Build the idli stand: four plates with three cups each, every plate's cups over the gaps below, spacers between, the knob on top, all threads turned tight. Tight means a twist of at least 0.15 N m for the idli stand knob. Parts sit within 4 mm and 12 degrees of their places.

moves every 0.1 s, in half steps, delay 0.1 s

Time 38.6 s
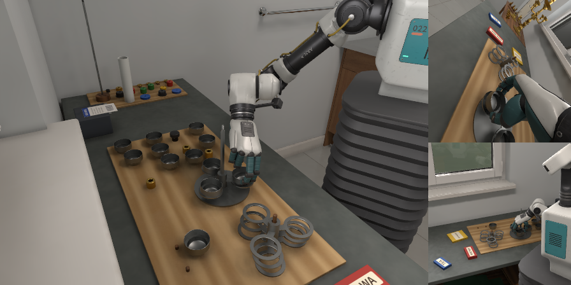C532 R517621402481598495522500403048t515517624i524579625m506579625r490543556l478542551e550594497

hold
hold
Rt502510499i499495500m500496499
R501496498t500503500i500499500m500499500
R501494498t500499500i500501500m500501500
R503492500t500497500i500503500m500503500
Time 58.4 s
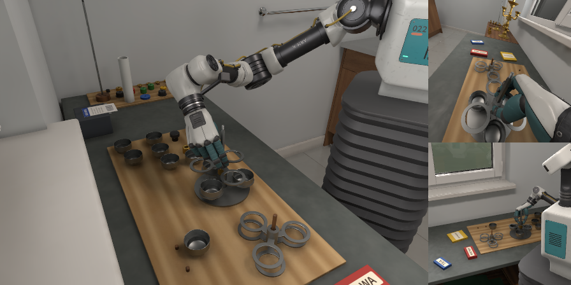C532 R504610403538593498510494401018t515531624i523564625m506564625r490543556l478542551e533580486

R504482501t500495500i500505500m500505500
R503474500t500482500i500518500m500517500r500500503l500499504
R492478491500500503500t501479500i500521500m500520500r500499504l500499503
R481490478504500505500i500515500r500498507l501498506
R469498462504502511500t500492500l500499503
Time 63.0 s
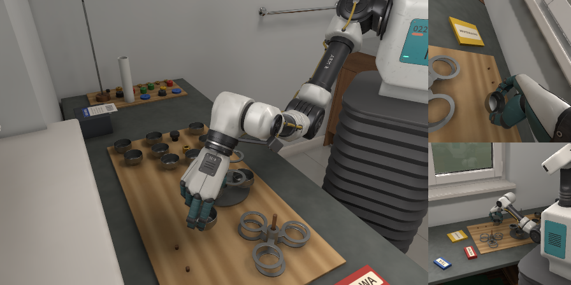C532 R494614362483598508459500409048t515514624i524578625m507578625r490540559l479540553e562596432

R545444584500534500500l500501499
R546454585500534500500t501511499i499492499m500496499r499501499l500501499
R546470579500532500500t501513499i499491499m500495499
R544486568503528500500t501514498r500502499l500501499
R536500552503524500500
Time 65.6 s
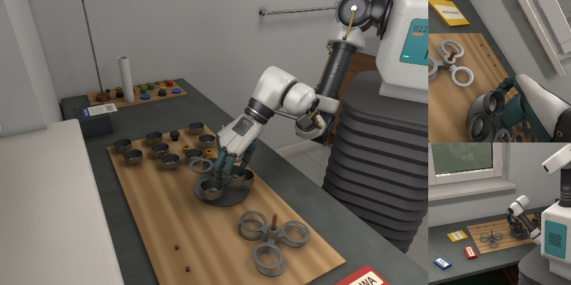C532 R510610390487598514427500432055t515511625i524581626m506580625r490543556l478542551e577609446

R484470498t500497500i500504500r500498506l500499503
R465474494r500499504l501498506
R440480490501500498500r500500503
R418484489502502497500r500500502l500500503
R404488495500502497500r500500502l500500502
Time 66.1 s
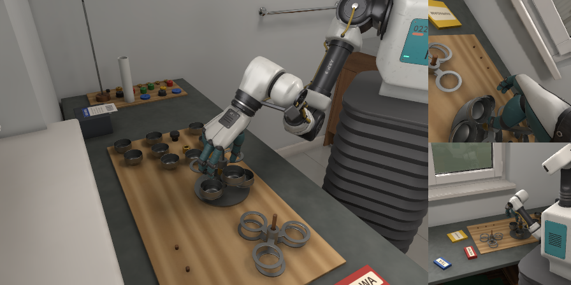C532 R501604389488598515427501432065t515507625i524587626m506587625r490540562l479539557e568605445

R396494505497500498500r500500502
R398500516495500496500r500500502
R397506528494500498500r500500502
R401510538491500498500r500500502
R407514550491500498500
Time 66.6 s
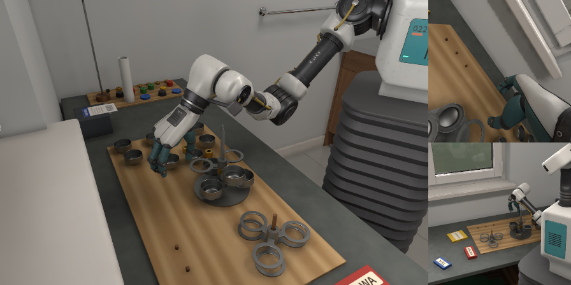C532 R473605392492599513426503433065t515507625i524587626m506587625r490540565l478540559e547594450

R413514562492500497500
R422516571492500497500
R429518582490500497500
R438518589491500496500
R448518593492500497500
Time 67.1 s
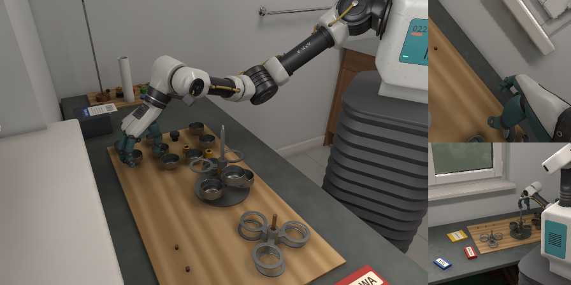C532 R451610410496600505426500433065t515507625i524587626m506587625r490540566l478540559e535584466

R455518594495500496500
R464520585495500496500
R469518572495500496500
R476516549
R483514530
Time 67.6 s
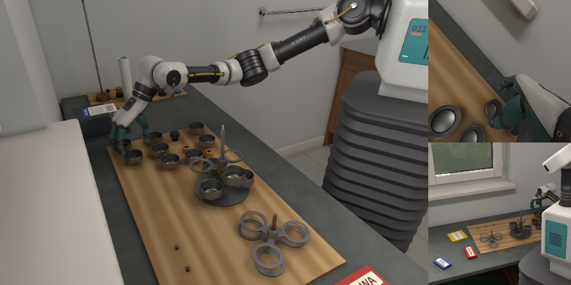C532 R440616431500600501426500432065t515507625i524587626m506587625r490540566l478540559e530576482

R492506514500498500500
R499500504
R502496501500500500500
R504496501
R504498501
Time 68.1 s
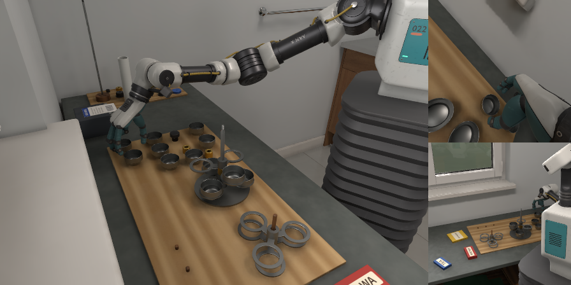C532 R437618434500600500427500432065t515507625i524587626m506587625r490540566l478540559e529574481

R504512501
R504528501
R504534501
R504530501
R504514501
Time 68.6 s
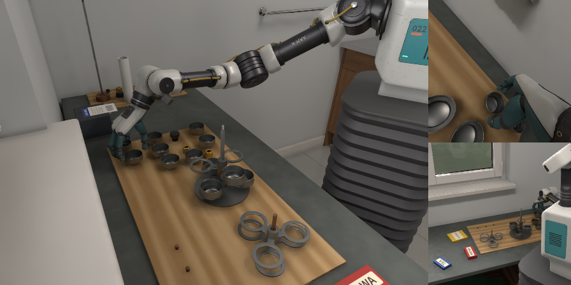C532 R438625434500600500427500432065t515507625i524587626m506587625r490540566l478540559e530576480

hold
hold
Rt500505500i500495500m500495500
Rt500510500i500490500
Ri500495500m500495500
Rt500504500i500495500m500495500
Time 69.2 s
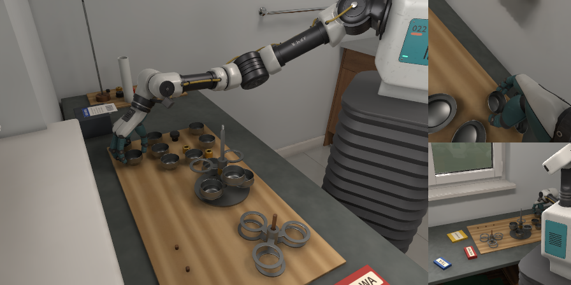C532 R438626434500600500427500432053t515513625i524580626m506583625r490540566l478540559e530577479

Rt500498500i500499500m500495500
Rt500505499i499496499m500498499
Rt501520496i499490498m500493498r500500497l501500498
Rt503533492i498485497m499488497
Rm499487497r500500497l501500497
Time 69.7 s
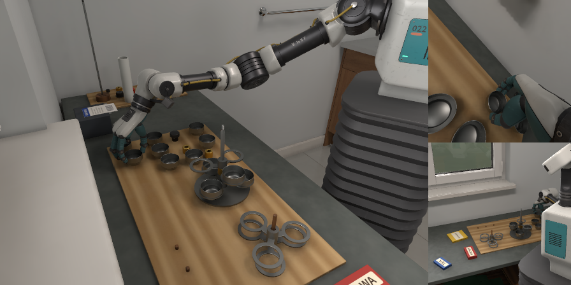C532 R438626434500600500427500432048t515516624i524579625m506578625r490540565l479540558e530577479

R504484501t502528494i499483497r500500497
R507474498t502523495i499486498m500489498r500500497l500500498
R520466487499498502500t501519497i499488499m501492499r500500497l500500498
R535462476499496502500t501514498i499491499m501494499r500500497l500501498
R554454465500492500500t501510499i499493499m500496499l500501498
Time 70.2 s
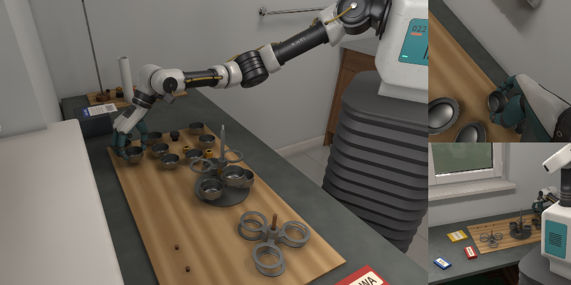C532 R440622432500600500427500431047t515516624i524578625m506578625r490540560l479540554e530576482

R569448454500490500500t501508499i499494499m500497499r500501497l500501498
R583444450500490500500t501507500i499495500m500498500r500501498l500501498
R590448447500490500500t501508499r500502499
R592452447501490498500t501512498i500493499m500496499
R594458448500490497500t501513498m500495499r499502499
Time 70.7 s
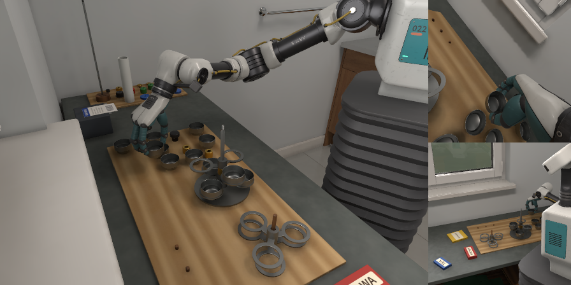C532 R459609419499600501434500425048t515515624i524579626m506578625r490541557l478541552e532576492

R597468448500492497500
R597478450498494499500i499492499
R590490453498494499500t501513498m500495499
R576498462
R560502470500496500500
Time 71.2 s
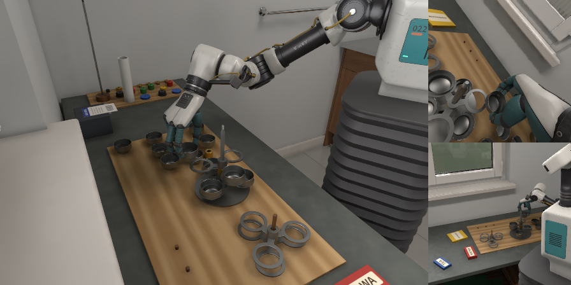C532 R484604407500600500438500421048t515515624i524578625m506578625r490543556l478541551e536582492

R541502478l500500499
R521500488
hold
hold
hold
hold
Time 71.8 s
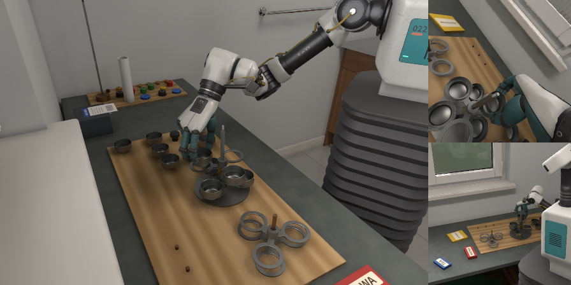C532 R490605403500600500439500420048t515516624i524578625m506578625r490543556l478541551e541589486

R503508500
R504520501
R504524501501500498500
R502520501
R503510500
R503502500
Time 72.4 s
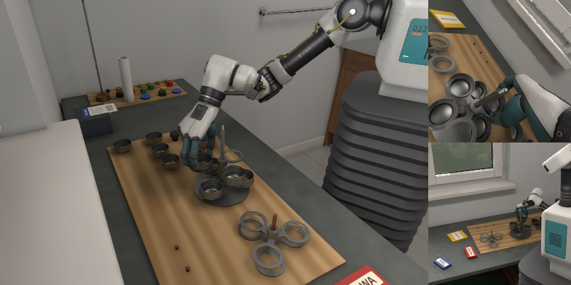C532 R491610403500600501439501420048t515516624i524578625m506578625r490543556l478541551e543591486

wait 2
Rt500506500i499496500m500497500
R503494500t501500500i500499500m500499500
R503492500t500498500i500502500m500502500
R503490500t500496500i500504500m500505500
R502482501t500493500i500509500m500509500r500499502l500499501
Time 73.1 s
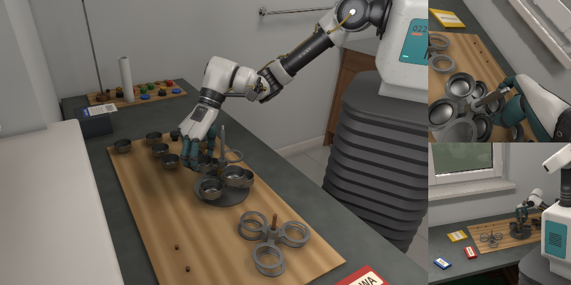C532 R491610403500600501439501420051t515513624i524579626m506579625r490543556l478541551e543592486

R500474503t500493500i500507500m500507500r500498504l501498505
R488478509500502500500t500496500i500504500r500499503l501499504
R474490518500506500500m500501500r500499507l501498504
R456498532498514499500l500499504
R440502543498522499500r500499505
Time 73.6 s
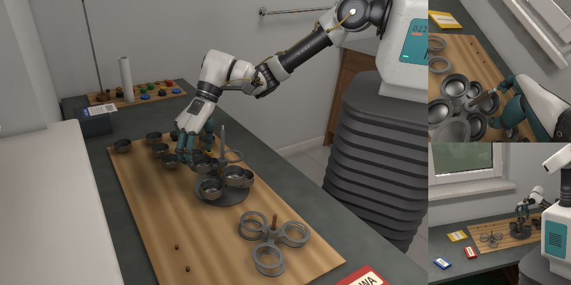C532 R488607405500600501438501422066t515507624i524587626m506587625r490541561l478539555e540588488

R426504552498528499500l500501503
R418510559497532498500l501500502
R414512561495536496500l501500501
R413514562494538498500
R416516562496536499500
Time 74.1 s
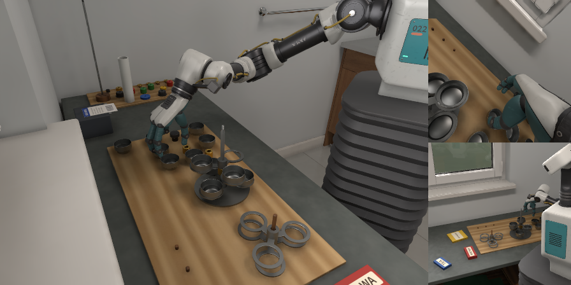C532 R468609418503600498420501440066t515507624i524587626m506587625r490540566l479539559e535577497

R415518564496536499500
R415516564493536500500
R415514564491536498500
R420514563491534498500
R424512561493534500500
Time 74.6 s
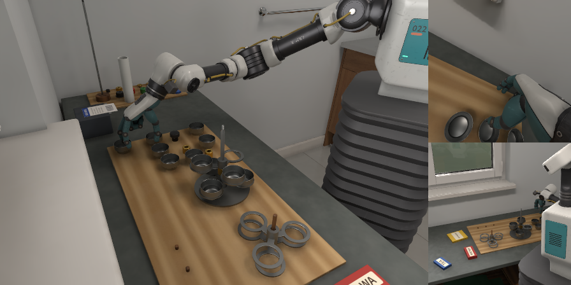C532 R444614435504599490405500470066t515507624i524587626m506587625r490540566l479539559e532575494

R436510555494528501500
R448506546494522501500
R464506535494516501500
R476502525497510500500
R489500514
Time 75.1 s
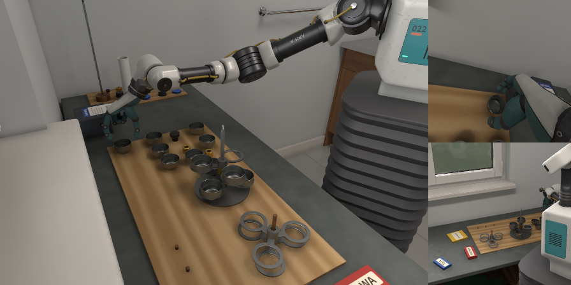C532 R427618448502598483400501493066t515507624i524587626m506587625r490540566l479539559e529573484

hold
hold
hold
R504512501
R504528501
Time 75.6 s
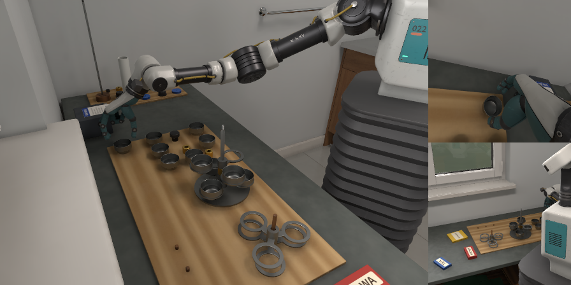C532 R425619450501598483400500495066t515507624i524587626m506587625r490540566l479539559e528573482

R504534501
R503526502500502503500
R504514501
hold
hold
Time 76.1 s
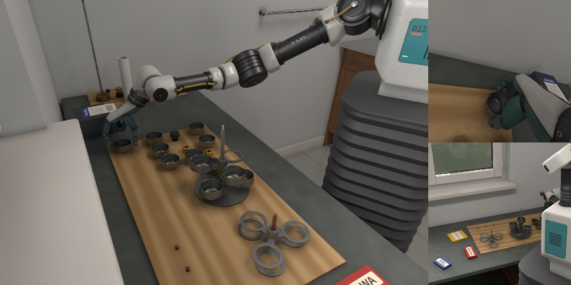C532 R425626450501598483400500496066t515507624i524587626m506587625r490540566l479539559e529575479

hold
hold
hold
R506494502
hold
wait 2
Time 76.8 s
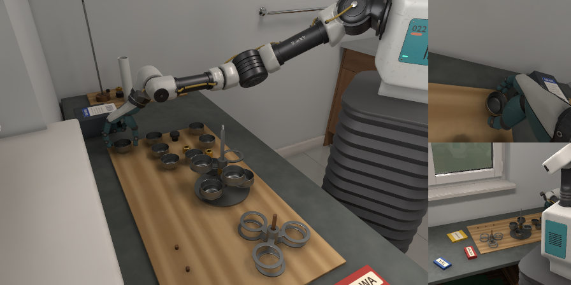C532 R425626450500598483400500496066t515507624i524587626m506587625r490540566l479539559e529575480

Rt500510500i500490500m500490500
Rt500509500i499496500m500496500r500500499
Rt500503500i500497500m500497500r501500500
Rt500503500i500496500m500496500r501500500
Rt501509499i500494499m500494499r500500499
Rt502523496i499488498m500488497r499500497l500500498
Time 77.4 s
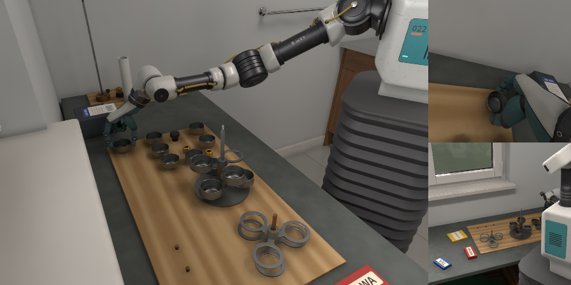C532 R425626450500598483400500496051t515514624i524580626m506580625r491540566l479539559e529575480

Rt503535491i498483497m499484495l501500497
Rt502530493i498485498m499486497r500500497
R504488501t502527494m500486497r500500497l501501497
R506476499t501522495i499487498m500489497
R510466493t501517497i499490499m500491498r500500497l500500498
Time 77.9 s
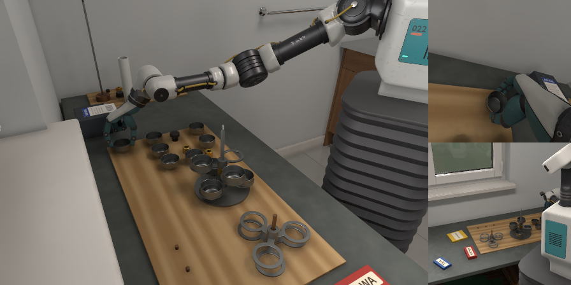C532 R425625450500598483400500496047t515516624i523578625m506578625r490540561l479539555e529575480

R520460480t501513498i500493499m500494499r500501497l500500498
R533456462500498500500t501510499i500495500m501496500l500500498
R544446448498498499500t501508499r500501498l500501498
R555442436t501507499i499496499m500497499r500501499
R562442434498498499500i499496499r500501499l500501499
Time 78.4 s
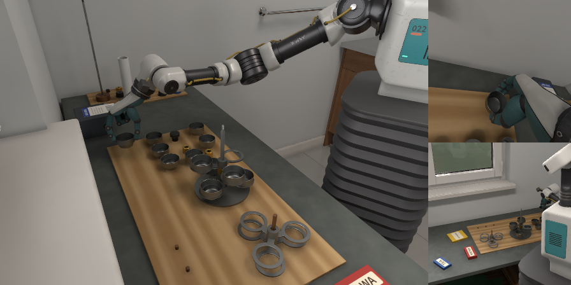C532 R433614441501598482400500495048t515515624i524579626m507578626r490541558l479540552e530575486

R566446435r499501500l500501500
R571448436t501511499i499494500m500495499
R578450439t501516498i499491500m500492499r500501499
R584456445t501517497i499491499l500500499
R589462452m500492498
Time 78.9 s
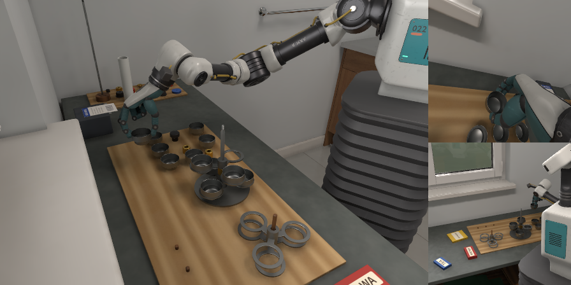C532 R451602424501598482400500494048t515516624i524579626m506578625r490542557l478541552e532578488

R596468459t501515498i499492499m500493498l500501499
R602478467t501512498i499493499m500494498
R604486475t500511499i500494499m500495499
R606496485501500498500
R608504493
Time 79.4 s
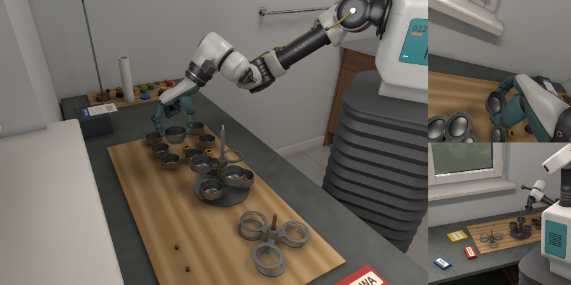C532 R477596415500598482400499494048t515515624i524578625m506577625r490543556l478542551e537584489

R607514498t501512498
R605522504501500498500
R595526504
R583526500t502512499
R566524495t502513499m500494499
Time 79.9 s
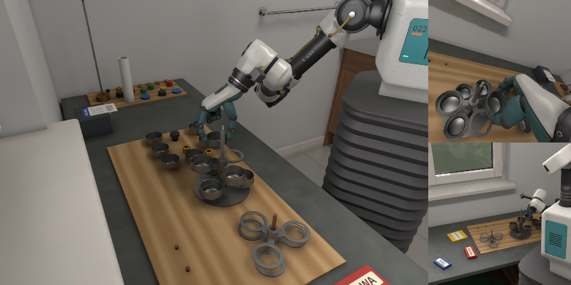C532 R503601416501598482400500495048t514515624i524578625m506578625r490543556l478542551e550597489

R548518489i499493500
R530510490
R515502494
Rt501511499i499494499m500495499
Rt501510499m500496499
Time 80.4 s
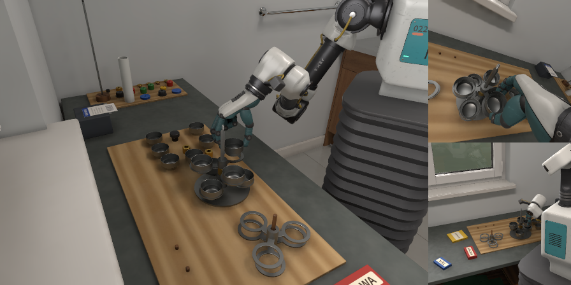C532 R512605414501598482400500495048t515515624i524578626m506578625r490543556l478542551e565608479

Rt500509499i499495499
hold
R501498498
R500500497t501511498
Ri499494499m500495499
Rt501512498
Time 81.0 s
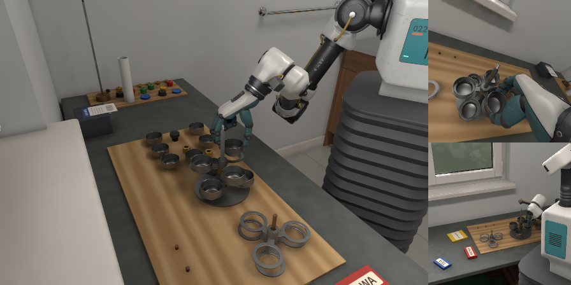C532 R511605414501598483400500495048t515515624i524578625m506578625r490543556l478542551e565608479

Rt501513499m500494499
Rt501515498i499493499
R504498498i499492499m500493498
R504508498t501514498
R504518498t501513498i500493499
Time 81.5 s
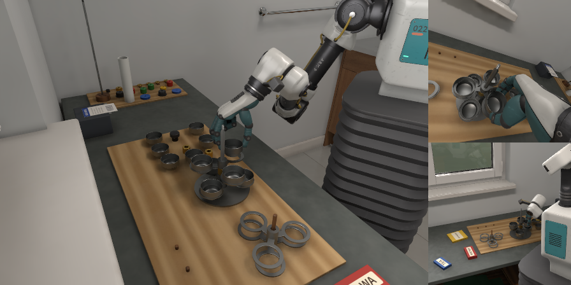C532 R511605414501598483400500495048t515516624i524579625m506578625r490543556l478542551e565608479

R503522500m500494499
R503520500500500503500m500495499
R503512500i499494500
R504506498
hold
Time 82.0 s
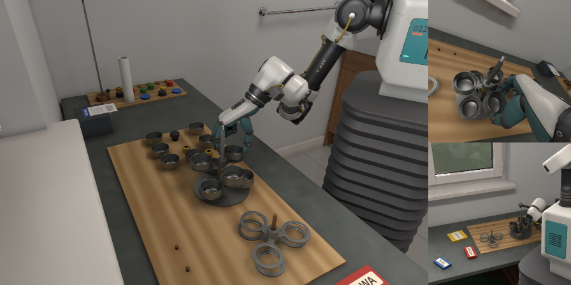C532 R511610414500599483400499495048t514515624i524578625m506577625r490543556l478542551e569610480

hold
R501496498t501510499i499495499m500496499
R501494498t500503500i500498500m500499500
Rt500499500i500501500m500501500
R503492500t500497500i500503500m500503500
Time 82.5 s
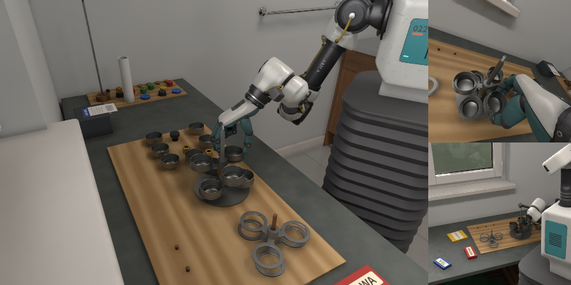C532 R511610414500599483400499495049t514515624i524579626m506578625r490543556l478542551e570610480

R503482500t500495500i500505500m500505500
R500472500t501492500i500508500m500508500r500499502l501498502
R486472499t501494500i500506500m500506500r500498506l500499503
R466478502501502498500i500503500r500500505l500499504
R440484507r500499503l500499503
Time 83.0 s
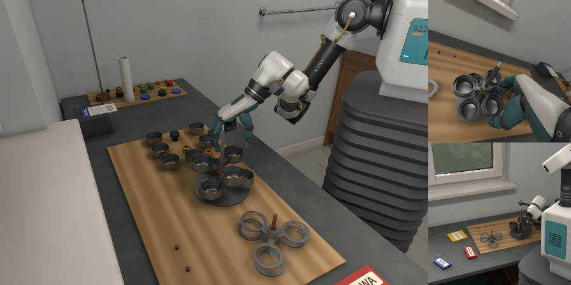C532 R510606414500599483400499495064t515507624i524587626m506586625r490541559l478541553e565608480

R422488514502502501500r500500502l501498504
R417502520t500501500r500500502
R427516520r500500502l501499503
R451524516497498500500r500500502
R473526510
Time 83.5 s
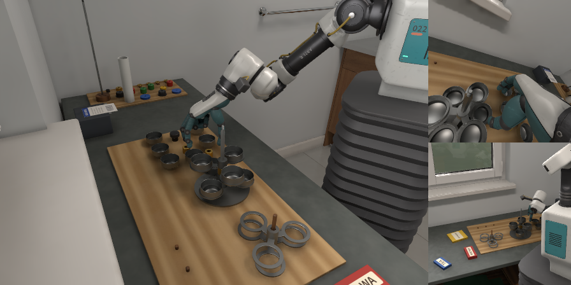C532 R491606418500599484400500496065t515507624i524587626m506587625r490541564l479539558e547592494

R492516504r500500502
R500504500r500499501
hold
hold
B499500500
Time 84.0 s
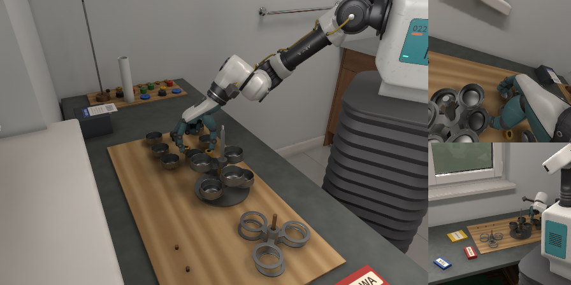C532 R487611419500599483400500495065t515507624i524587626m506587625r490540566l479539559e545589498

B491500499
B477499497
B461499495
B451498493
B448498492
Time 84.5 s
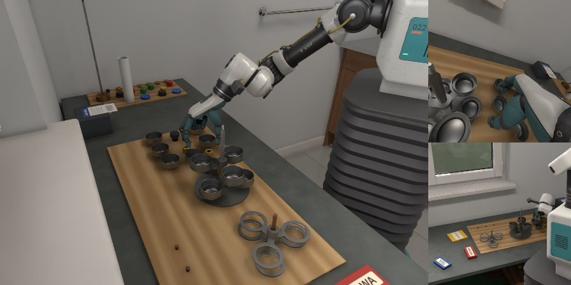C532 R493611430500599483400500496065t515507624i524587626m506587625r490540566l479539559e550588508

B451499493
B461499495
B476499497
hold
hold
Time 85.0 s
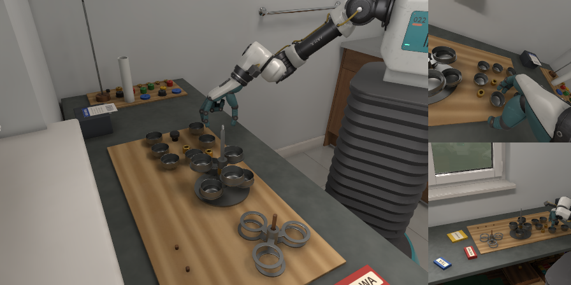C532 R504610453499598482400499498065t515507624i524587626m506587625r490540566l479539559e564590528

hold
hold
hold
hold
hold
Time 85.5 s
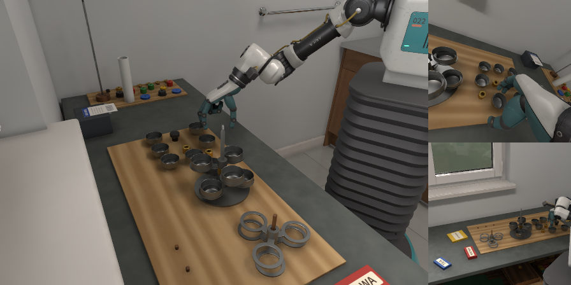C532 R503611451500599483400500498065t515507624i524587626m506587625r490540566l479539559e563589529

hold
hold
R488502496497502500500t500509500i500493500m500492500
R474506495493504500500t500512500i500489500m500488500
R458514496487506500500i500489500
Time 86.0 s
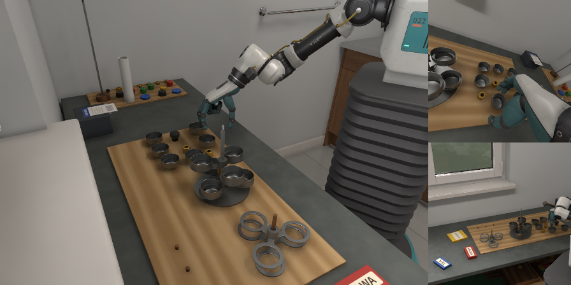C532 R501611451500598482400500499057t515511624i524583626m506583625r490540566l479539559e563589529

R445518494482510501500t500503500i500495500
R436522495479512502500t500498500m501500500
R433524492479512502500t500506499i499496499m500497499l500501500
R440522493482510501500t500502500i500498500m500499500
R452518494483510502500t500507499i500495499m500496499r500500499
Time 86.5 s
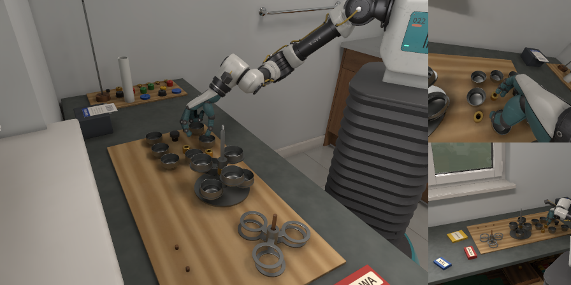C532 R485617449497594466400500508040t515520624i523574625m506574625r490540566l479539559e562589526

R464512495488508503500t500499500i500501500m500501500r499500500
R475510496492504501500
R487504498t500497501m500502501r500500501
hold
hold
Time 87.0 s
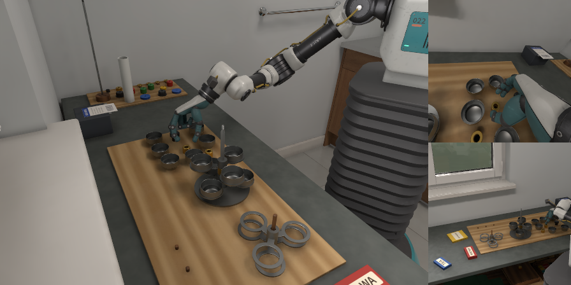C532 R477621448495591458401501512040t515519624i523574625m506575625r490540566l479539559e561590522

hold
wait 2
R503496502
hold
R502494501
hold
